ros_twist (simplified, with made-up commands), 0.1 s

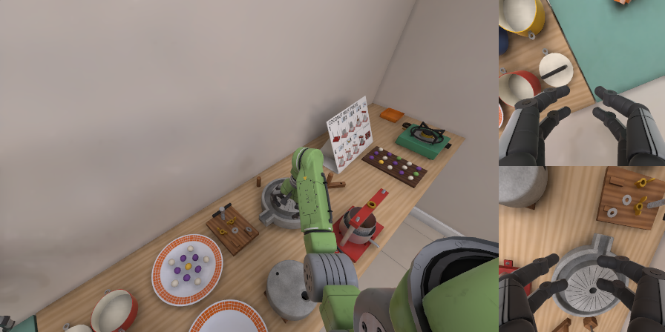R 535 -300 167, 8 10 -99, 80 59 12, 52, tips 18 -40 142, 18 28 131, -18 28 131, -18 -29 131. L 373 549 189, -1 0 -100, 6 100 0, 36, tips 19 26 147, 18 -26 146, -18 -25 146, -18 25 146. Base. Camera 112 -23 850, 69 -21 -69, -29 -96 0

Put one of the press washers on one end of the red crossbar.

right_twist: {linear: {x: 0.074, y: 0.249, z: -0.135}, angular: {x: 0.05, y: -0.06, z: 0.23}}
right_gripper: {position: 0.041}
right_thumb: {thumb_x: 0.000, thumb_y: 0.043, thumb_z: -0.025}
right_index: {index_x: 0.000, index_y: 0.000, index_z: 0.000}
right_middle: {middle_x: 0.000, middle_y: 0.000, middle_z: 0.000}
right_ring: {ring_x: 0.000, ring_y: 0.000, ring_z: 0.000}
left_twist: {linear: {x: 0.000, y: 0.000, z: 0.000}, angular: {x: 0.00, y: 0.00, z: 0.00}}
left_gripper: {position: 0.036}
left_thumb: {thumb_x: 0.000, thumb_y: 0.000, thumb_z: 0.000}
left_index: {index_x: 0.000, index_y: 0.000, index_z: 0.000}
left_middle: {middle_x: 0.000, middle_y: 0.000, middle_z: 0.000}
left_ring: {ring_x: 0.000, ring_y: 0.000, ring_z: 0.000}
cmd_vel: {linear: {x: 0.000, y: 0.000}, angular: {z: 0.00}}
